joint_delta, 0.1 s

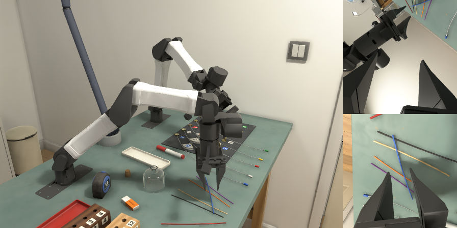R joints 21 51 46 79 91 -95, 540 -168 57, 7 1 -100, -90 -43 -7, 34. L joints 20 10 115 -14 53 30, 459 24 166, 49 -82 -29, 53 54 -66, 75. Camera 768 -832 568, -45 81 -37, 88 48 0

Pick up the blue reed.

R500500509488500469500 L504502503465499514500
